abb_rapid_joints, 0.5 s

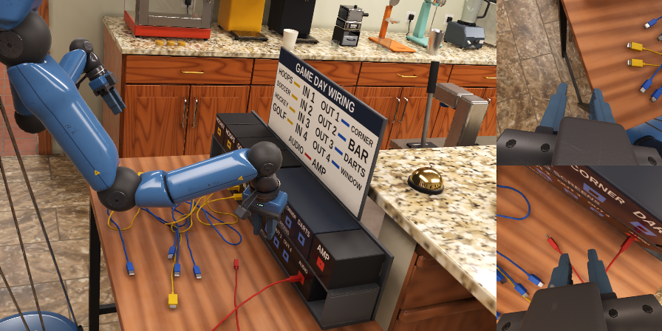R joints 17 27 89 13 -105 -56, 606 -323 947, 22 16 -96, 69 -72 4, 25. L joints 57 2 118 40 -112 -65, 383 440 956, 52 -29 -81, -46 -89 2, 34. Torso joints 702. Base. Camera 78 -1300 1662, 38 81 -44, 92 -36 14
T_ROB_R: MoveAbsJ [16.8,26.5,89.1,13.2,-105.5,-56.4], vmax, fine, tool0;
T_ROB_R: g_MoveTo 24.8;
T_ROB_L: MoveAbsJ [56.9,2.4,118.5,39.6,-112.2,-65.2], vmax, fine, tool0;
T_ROB_L: g_MoveTo 33.8;
Set_torso [702.0];
Set_base [0.0,0.0,0.0];

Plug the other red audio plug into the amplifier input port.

T_ROB_R: MoveAbsJ [13.8,24.1,89.5,13.3,-108.3,-72.5], vmax, fine, tool0;
Set_base [0.2,0.0,0.0];
